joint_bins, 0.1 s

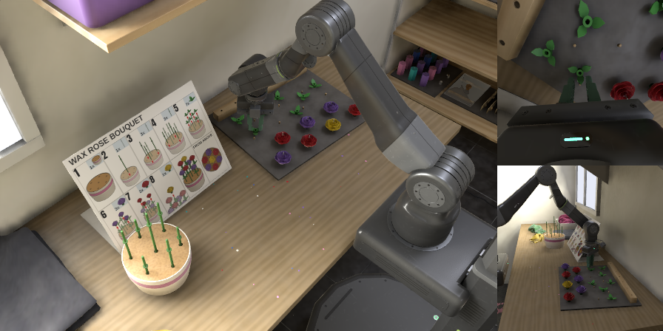R joints -5 59 72 0 49 55, 649 -11 868, 0 0 -100, -76 -65 0, 21. Torso joints 525. Base. Camera -121 824 1988, 45 -47 -76, -72 -69 0

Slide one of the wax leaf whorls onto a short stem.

128 129 129 128 126 128 49 128 128 128 128
